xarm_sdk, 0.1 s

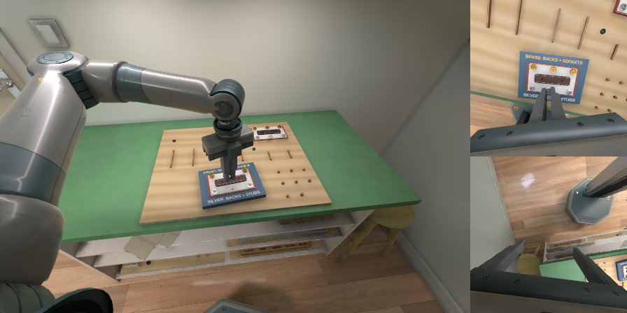R 347 -493 318, 0 0 -100, 0 100 0, 128. L 495 115 91, 0 1 -100, 65 -76 0, 10. Base. Head 12 44. Camera 134 16 544, 70 16 -70, 22 -98 0
right.set_servo_cartesian([347.2, -493.2, 318.4, 179.9, -0.1, 180.0])
right.set_gripper_position(850)
left.set_servo_cartesian([495.3, 115.2, 90.8, -179.8, -0.4, 40.4])
left.set_gripper_position(66)
base.move(0.0, 0.0, 0.0)
head.move(12.4, 44.3)

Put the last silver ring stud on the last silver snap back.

right.set_servo_cartesian([347.2, -493.1, 318.4, 179.9, -0.1, 180.0])
left.set_servo_cartesian([485.2, 102.5, 86.5, -179.8, 0.2, 35.3])
left.set_gripper_position(0)
base.move(-0.1, 0.1, 0.0)
